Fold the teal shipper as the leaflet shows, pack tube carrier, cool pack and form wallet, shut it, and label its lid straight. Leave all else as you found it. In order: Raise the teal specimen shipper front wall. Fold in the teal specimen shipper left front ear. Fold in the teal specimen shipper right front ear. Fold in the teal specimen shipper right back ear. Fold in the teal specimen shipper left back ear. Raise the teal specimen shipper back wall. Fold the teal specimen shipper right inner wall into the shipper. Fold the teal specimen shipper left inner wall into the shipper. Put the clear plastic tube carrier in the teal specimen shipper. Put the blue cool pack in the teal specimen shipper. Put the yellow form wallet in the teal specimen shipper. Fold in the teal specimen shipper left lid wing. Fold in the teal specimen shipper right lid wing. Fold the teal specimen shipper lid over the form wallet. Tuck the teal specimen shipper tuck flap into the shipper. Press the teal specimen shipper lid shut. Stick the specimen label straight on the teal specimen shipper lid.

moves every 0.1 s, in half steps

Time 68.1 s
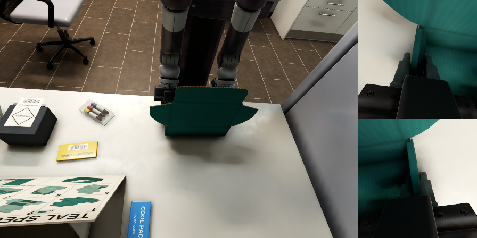C555 R506649347500581441400495493014e506533380 L559647349506578438400503495026e558533388

L512504501501496492490
L510504501501496492490
L510504501501498492490
L508504503501496492490
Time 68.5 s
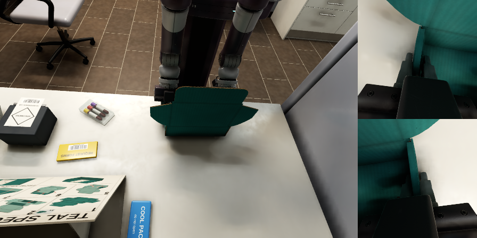C555 R506650347500581441400495493014e505533380 L560647349505578438400503496020e559533388

L508504503501496490490
L506504503501496490491
L506504503501496490492
L504504502501498492492
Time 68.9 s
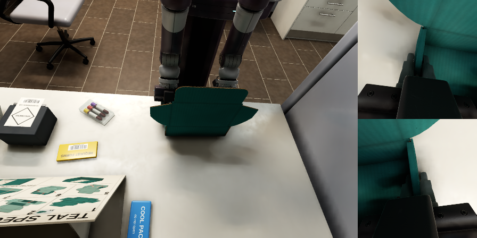C555 R506649347500581441400495493014e505533380 L560647349505578438400503495016e559533388

L504504502501498492492
hold
R500504498491502507510 L502504502501498492508
hold
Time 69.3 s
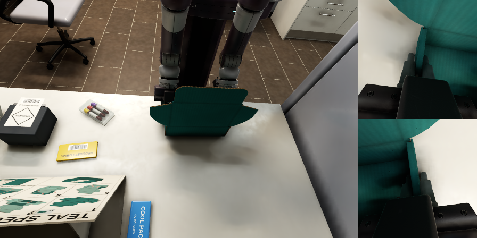C555 R506649347500581441400495493024e505533380 L561647349506578438400504495014e559533388

hold
L500504502500498496508
L500506502
R500508500496502504500 L500514500
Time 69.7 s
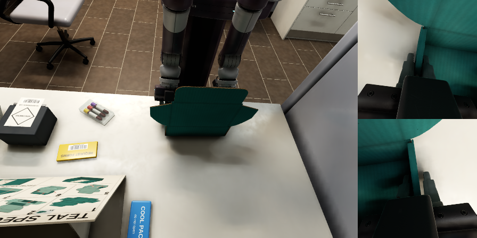C555 R506649346498580440401493493024e506533380 L561648349508578438400506495016e558533388

L502522500500498498508
L502524500
L502526500
L502530498
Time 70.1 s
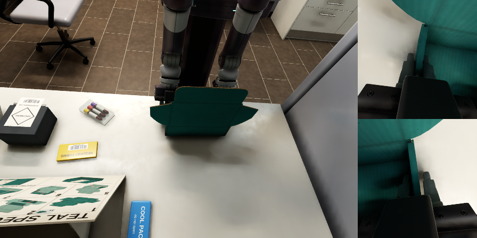C555 R506649346498580440401492493024e506534380 L561649349507580440400505495016e559534388

L502532498
hold
Le480540496
hold
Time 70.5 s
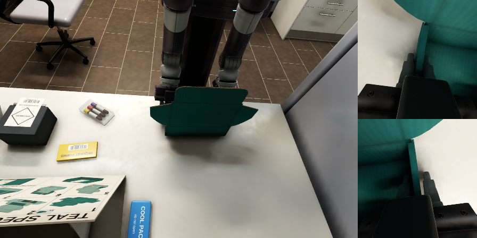C555 R506649346498580440401492493024e507534380 L561650349506581442400504495016e559534387

hold
hold
L502518496489498493490
L502512496
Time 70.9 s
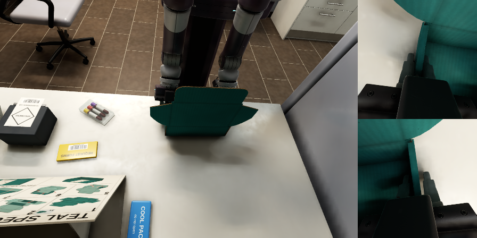C555 R506649347498580440401492493024e507534380 L561650350506581442400504495015e559534387

L502510496
hold
L502514496
L502520496
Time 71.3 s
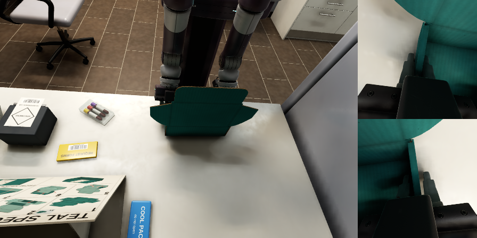C555 R506649347497580440401492493024e507534380 L561650350506581442400504495015e559533387

hold
L502520496
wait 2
L502520496489500493508
L502522496
hold
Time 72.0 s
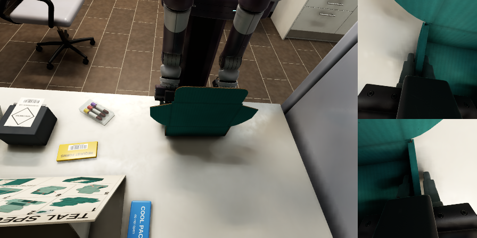C555 R506649347498580440401492493024e507534380 L561650349506581442400504495015e559534387

L502524496491498493508
L502528496
L502530496
hold
hold
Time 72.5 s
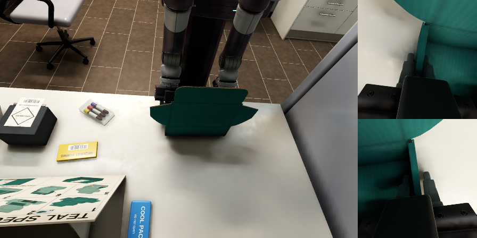C555 R506649347498580440401491493024e507534380 L561650349506581442400504495016e559534387

L502524496488500497509
L502518496490500499500
R500508500 L502520496490500499500
L502522496
